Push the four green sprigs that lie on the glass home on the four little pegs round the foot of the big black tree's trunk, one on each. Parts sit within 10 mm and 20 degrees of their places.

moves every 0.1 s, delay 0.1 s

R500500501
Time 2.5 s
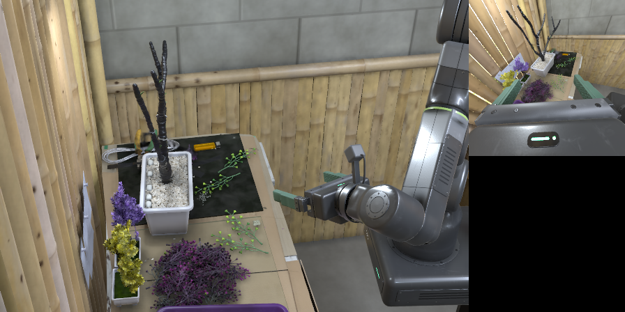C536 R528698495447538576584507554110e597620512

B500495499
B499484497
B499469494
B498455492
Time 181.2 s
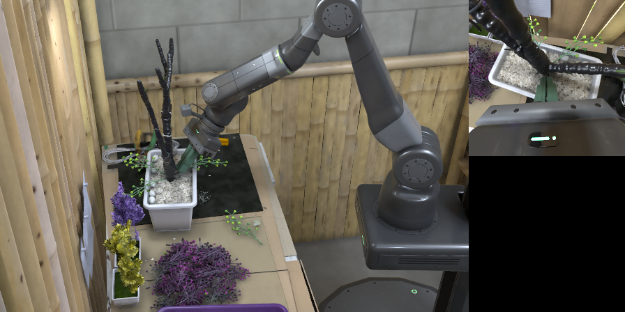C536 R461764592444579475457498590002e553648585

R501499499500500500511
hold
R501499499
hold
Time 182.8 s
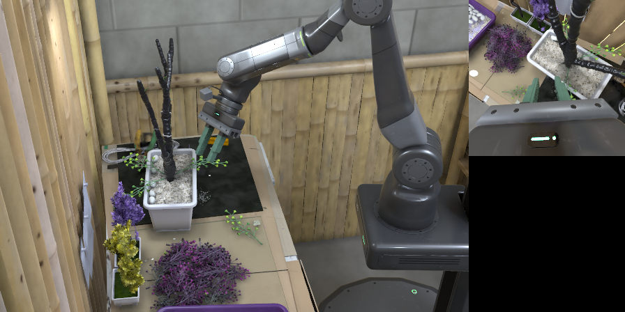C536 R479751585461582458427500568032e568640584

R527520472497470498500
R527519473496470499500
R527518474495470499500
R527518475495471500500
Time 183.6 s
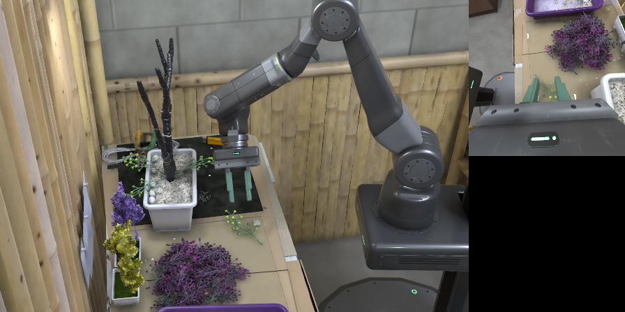C536 R502767563513575435401504485032e551649583

R525518480493474500500
R520521485494479500500
R514525490496485500500
R508526495498492500500
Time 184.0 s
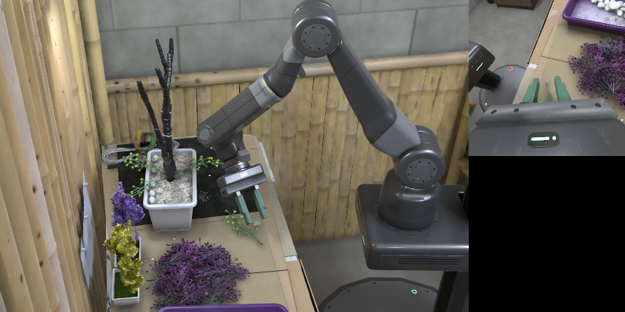C536 R511776555536569437413501451032e540656578

R503522498
R501512500
hold
hold
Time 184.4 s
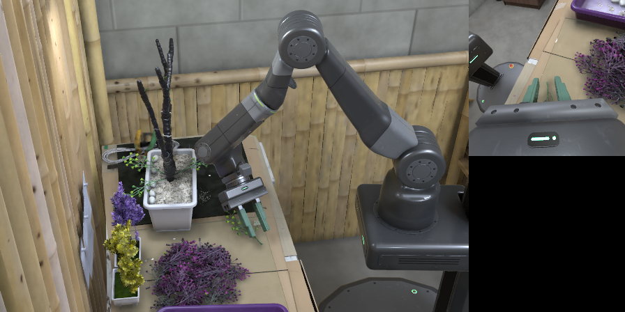C536 R513784554539568438415500447032e533662577

hold
R500500500
hold
hold
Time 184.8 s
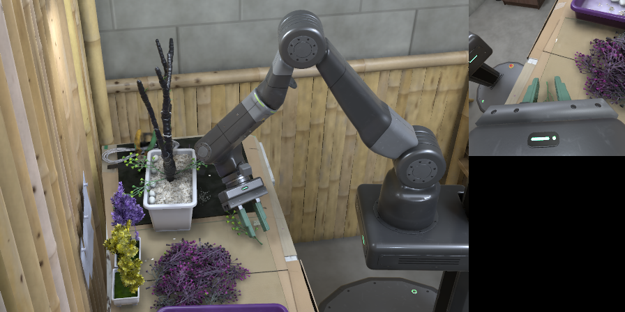C536 R513784554539568438415500447032e533662577

hold
hold
hold
R501499500500500501483
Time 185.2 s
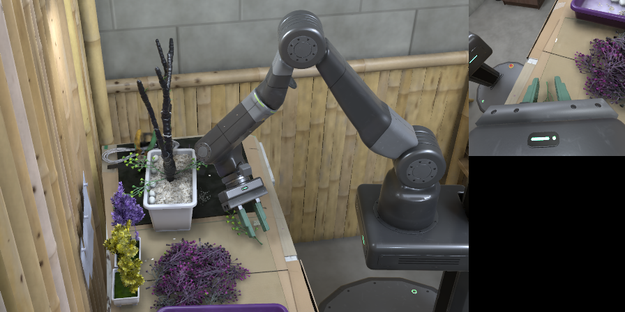C536 R513784554539568438415500447032e533662577

R501501500
R501503500
R501504500
R501504501
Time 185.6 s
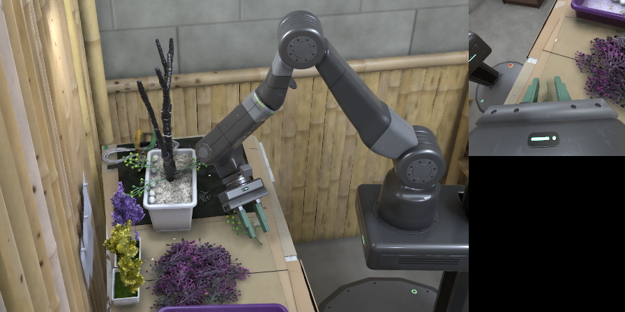C536 R513785554539568438415500447032e533662577

R501504501
R501505500
R501505500
R501504500
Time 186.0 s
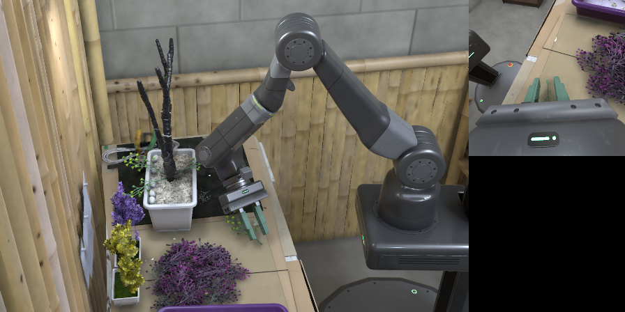C536 R513787554539568438415500447028e532664577

R500503500
R500504500
R501503500
R501502500
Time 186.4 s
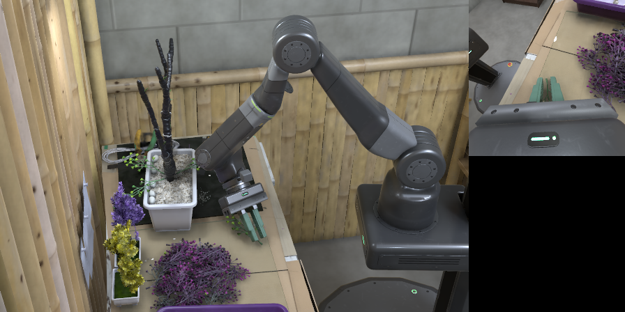C536 R513789554539568438415500447015e530665577

R501502500
R501502500
R501502500
R501502500
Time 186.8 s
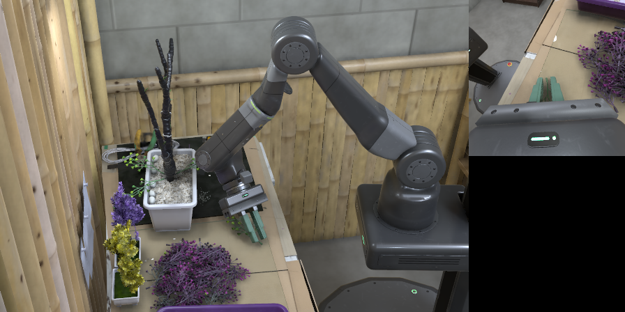C536 R513790554539568438415500447015e530666577

R501499500
hold
hold
hold
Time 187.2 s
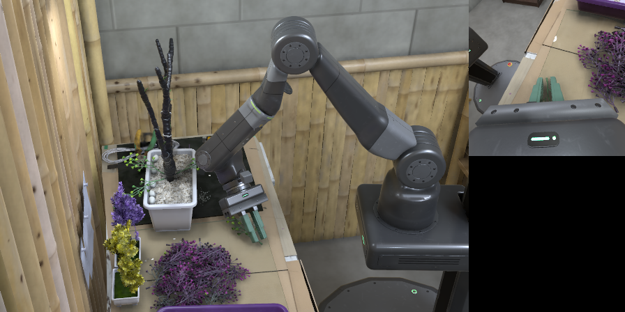C536 R513790554539568438415500447015e530666577

hold
hold
R500500500500500500485
hold
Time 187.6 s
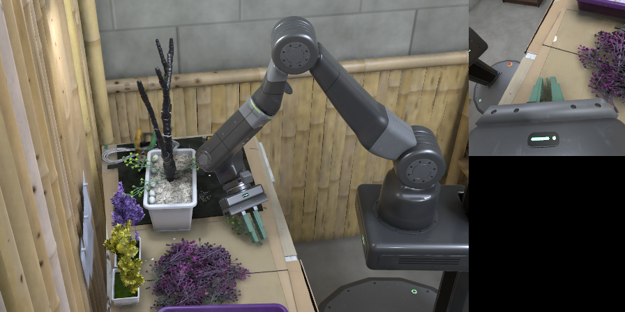C536 R513790554539568438415500447015e530666577

hold
hold
hold
hold
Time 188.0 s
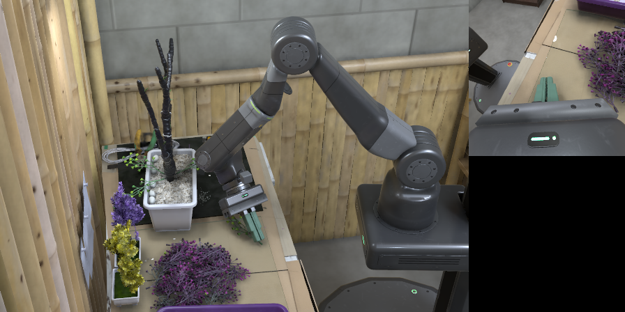C536 R513790554539568438415500447002e530666577

hold
R501497499
R501494500
R501490500
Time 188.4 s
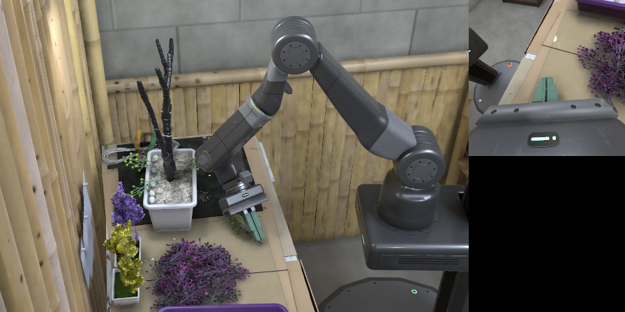C536 R513790554539568438415500447002e530666577

R501487500
R501489500
hold
hold
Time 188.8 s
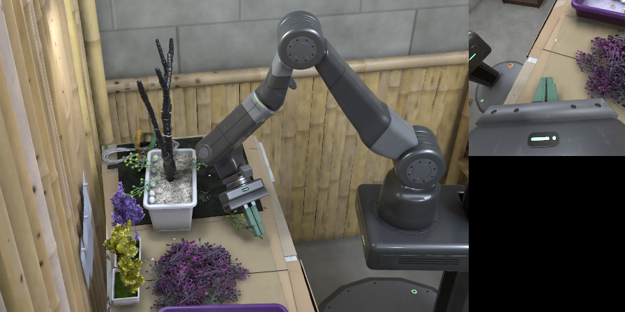C536 R513785554539568438415500447002e533663577

R500499500
hold
hold
hold
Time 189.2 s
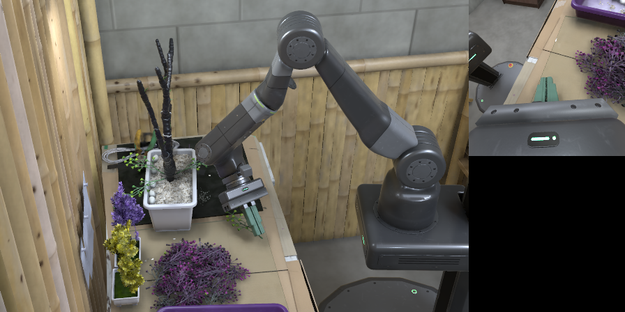C536 R513785554539568438415500447002e533663577

hold
hold
hold
hold
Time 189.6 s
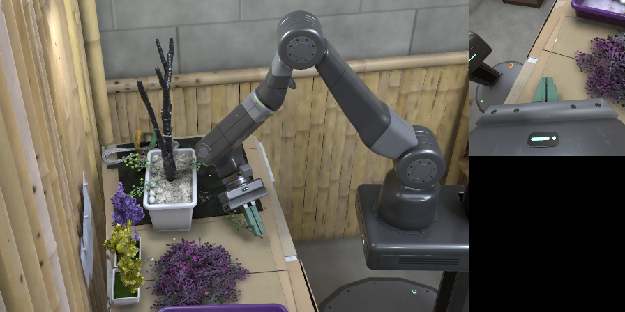C536 R513785554539568438415500447002e533663577

hold
hold
hold
R501486500500499500500
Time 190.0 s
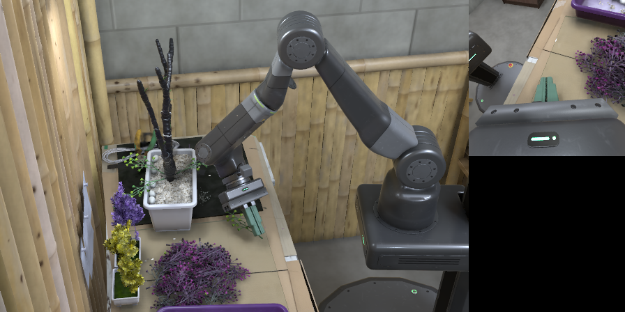C536 R513785554539568438415500447002e533663577

R502474501500496501500
R504477504500487503500
R505488506500478504500
R504496507501473505500
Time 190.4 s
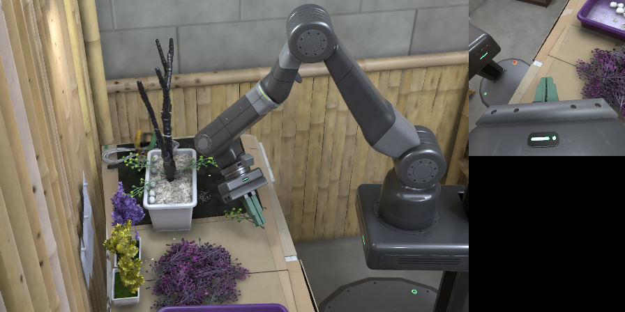C536 R514777556545570444423497436002e538658576

R504498508501471505500
R504497510500470505500
R503497511500469505500
R501497512501469505500
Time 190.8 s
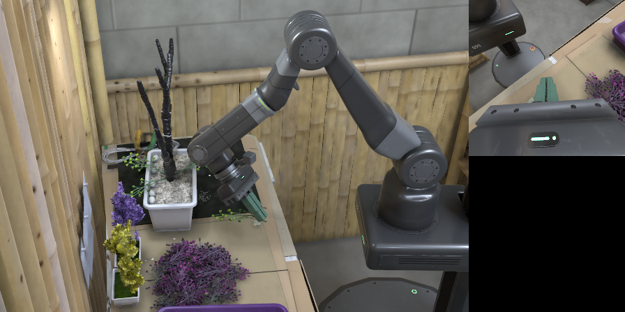C536 R515776559558573464454493412002e537659570

R499497512501470504500
R497496511501470504500
R495495511501469504500
R493493512501469504500
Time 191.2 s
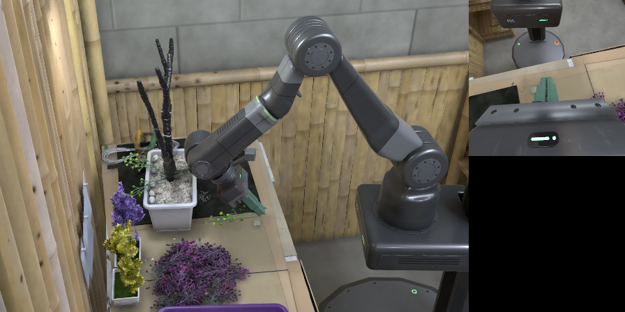C536 R514775565562578498505493400002e538659563

R490493512500470504500
R487493512500470505500
R485492512501470505500
R483490511501469505500
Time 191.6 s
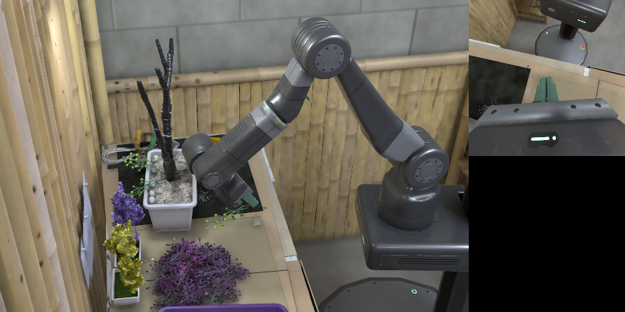C536 R508772570552582525550495414002e541657557

R481490510501469505500
R479490510501470505500
R477490509500470504500
R476490508500470504500
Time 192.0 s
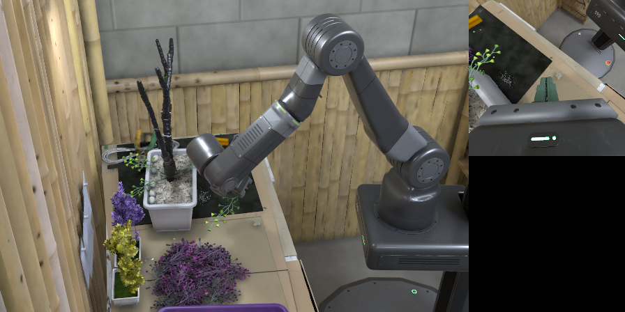C536 R499767574529584545584500446002e547654554

R475489507501469504500
R475489506501469504500
R474489505501470503500
R473488505501470503500
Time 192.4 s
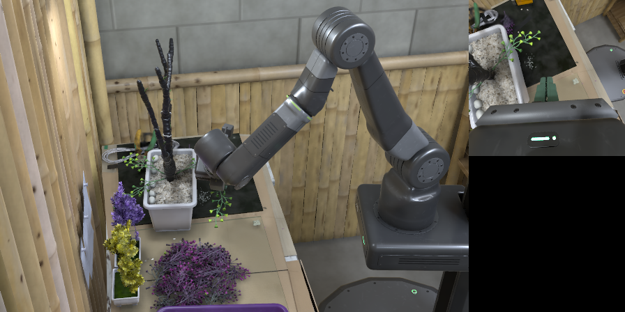C536 R488763577501585553599505490002e552650555

R473488504502469503500
R474488504502469503500
R475489503502470502500
R476490502502471502500
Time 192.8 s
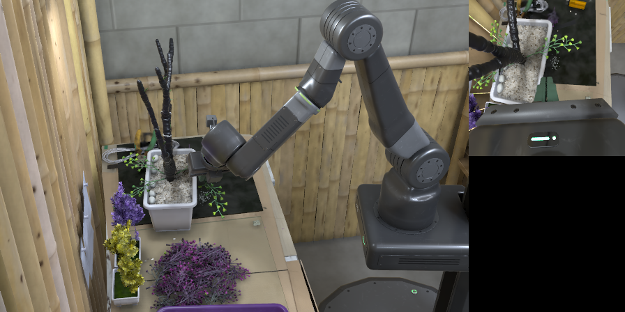C536 R475758579474583550593508536002e556647558

R477493502503474502500
R481504505502482502500
R484515507501490501500
R488517508500495501500
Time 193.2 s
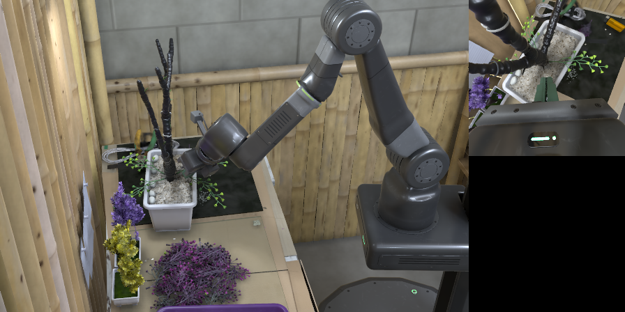C536 R466758580457580541576508565002e556646562

R492513507
R497507504
hold
hold
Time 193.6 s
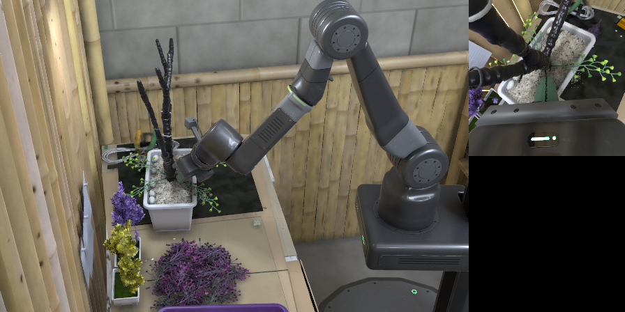C536 R463763582455580540574508567002e551650564

hold
hold
hold
hold
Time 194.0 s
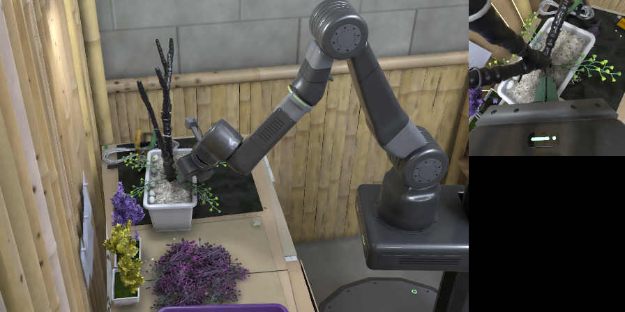C536 R463763582455580540574508567002e551650564

hold
hold
hold
hold
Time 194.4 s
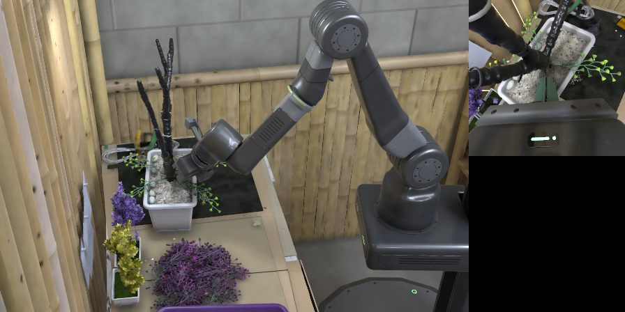C536 R463763582455580540574508567002e551650564

hold
hold
hold
hold
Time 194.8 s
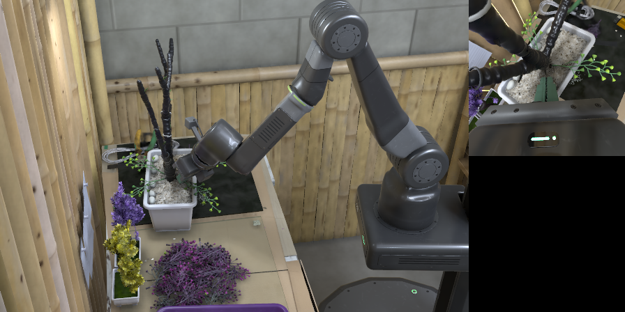C536 R463763582455580540574508567002e551650564

R499499502
R498500503
R498500503
R499499502
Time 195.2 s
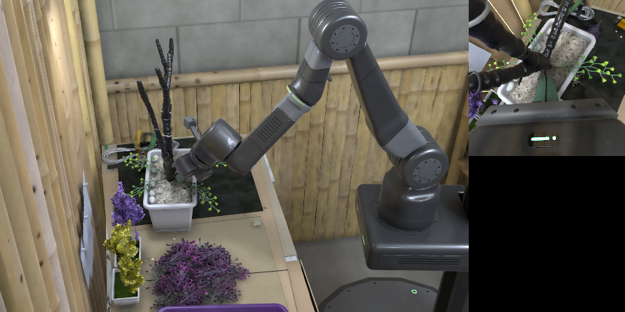C536 R462763583455580540574508567002e550650564

R499499502
R499500501
R499500501
R499500502
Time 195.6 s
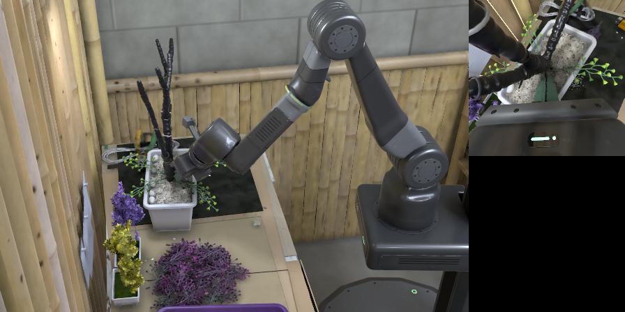C536 R461763584455580540574508567002e549650564

R499500503
R498500503
R497500503
R496500504
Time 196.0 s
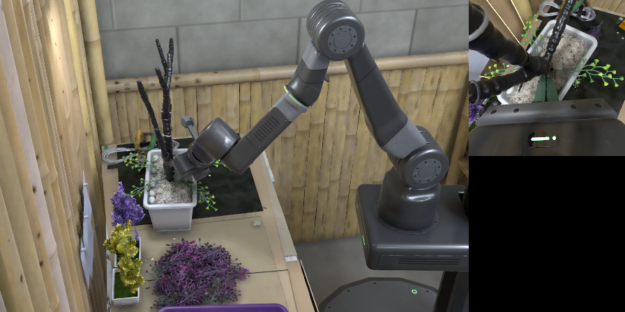C536 R460764584456581539574508567002e549651565

hold
R496501504
hold
hold
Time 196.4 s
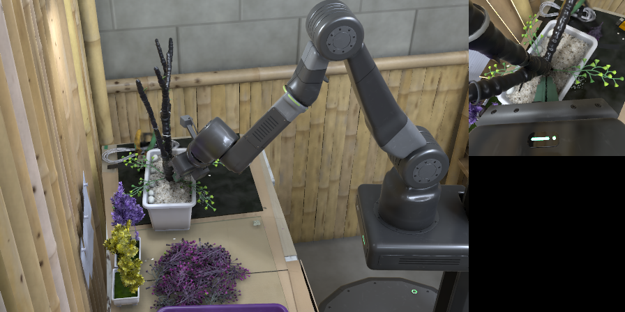C536 R460764585456580540574508567002e548651565

R500500502
R501500500
R503499499
R504499499
